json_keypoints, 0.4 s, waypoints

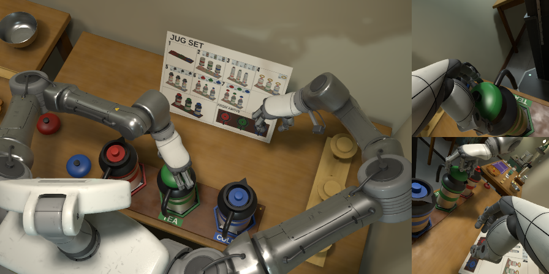R 595 -203 306, -1 0 -100, -25 97 0, 35, tips 14 25 134, 26 76 135, 7 76 135, -11 44 71. L 376 0 248, 0 -1 -100, 51 86 -1, 78, tips 11 -3 134, 26 -98 136, 7 -98 135, -11 -47 60. Base. Camera -18 -285 1528, 38 18 -91, 42 -91 0
{"right": {"points": [596.1, -203.4, 426.3, 602.3, -229.4, 306.1, 588.5, -176.5, 306.4], "thumb": [14.4, 25.2, 133.6], "index": [25.7, 76.0, 135.1], "middle": [6.7, 76.2, 134.7], "ring": [-10.8, 43.6, 70.9]}, "left": {"points": [376.1, 0.9, 368.4, 400.9, 42.4, 248.0, 351.1, -42.5, 248.7], "thumb": [10.9, -3.3, 133.7], "index": [26.4, -97.9, 135.6], "middle": [6.6, -97.9, 134.9], "ring": [-11.5, -46.8, 60.2]}, "base": [0.0, 0.0, 0.000]}

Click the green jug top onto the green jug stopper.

{"right": {"points": [595.4, -203.0, 426.6, 601.6, -229.1, 306.5, 587.9, -176.3, 306.8], "thumb": [14.7, 25.0, 133.7], "index": [25.7, 75.2, 135.2], "middle": [6.6, 75.9, 134.7], "ring": [-10.8, 43.7, 70.6]}, "left": {"points": [375.4, 1.1, 368.8, 404.8, 50.3, 248.5, 346.1, -49.5, 249.1], "thumb": [9.7, 5.5, 133.1], "index": [25.5, -107.2, 135.4], "middle": [6.6, -108.5, 135.0], "ring": [-11.0, -44.1, 66.3]}, "base": [0.0, 0.2, 0.000]}
